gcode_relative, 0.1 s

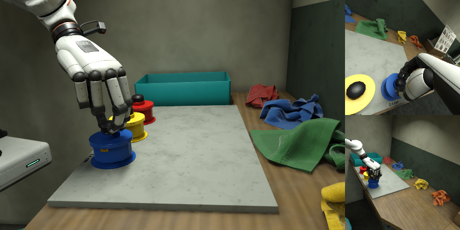R 530 65 905, 0 0 -100, 95 -32 0, 32, tips 22 39 177, 34 92 178, 9 93 179, -14 57 92, -30 56 83. Base. Camera 898 -397 1095, -40 87 -30, 92 40 -5

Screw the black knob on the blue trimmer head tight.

G91 G1 X1.0 Y-0.5 Z-0.1 A0.0 B0.0 C-7.0 S17.2
M100 (ring) 0.0 0.0 -1.9
M100 (little) -0.1 0.8 -1.5
